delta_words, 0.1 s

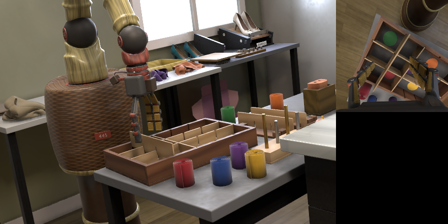R -118 396 1473, 0 100 0, 38 0 93, 108. Camera 498, -3 23 97, 99 14 0

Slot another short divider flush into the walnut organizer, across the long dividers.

R right 3 up 4 near 2 ccw 9 open 24
